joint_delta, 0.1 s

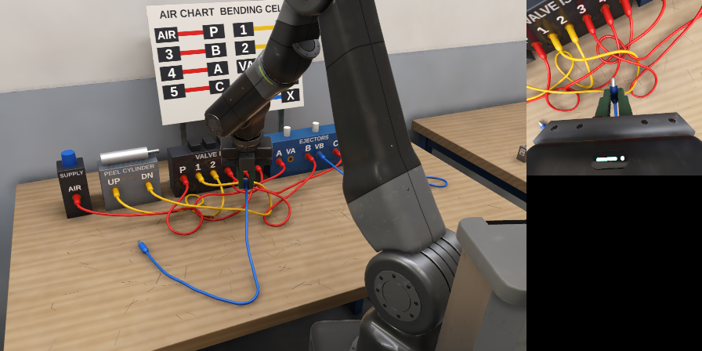R joints -37 37 95 -14 37 47, 525 233 103, 25 0 -97, 1 -100 0, 12. Torso joints 478. Base. Camera -433 259 642, 88 -6 -48, -6 -100 2

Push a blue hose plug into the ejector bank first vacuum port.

R580513466546501340488 B500500500
